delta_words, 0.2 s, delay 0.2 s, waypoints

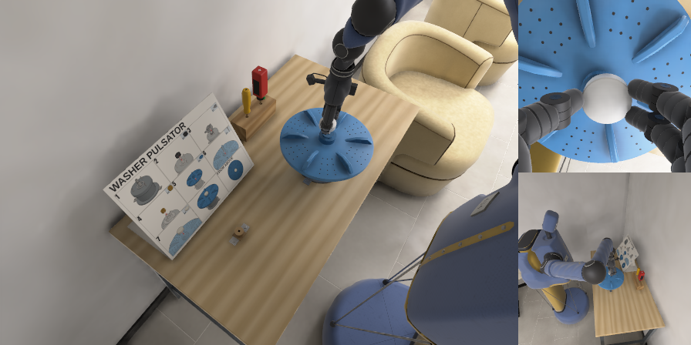R 208 726 687, -1 100 0, 33 0 94, 42, tips 0 -32 176, 15 32 178, -15 32 178. Base. Camera 940, 0 82 57, 100 0 0

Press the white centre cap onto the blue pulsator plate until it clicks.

R right 6 down 11 near 6 tipnear 1 close 15t500519494i500485496m500483495 B500501500
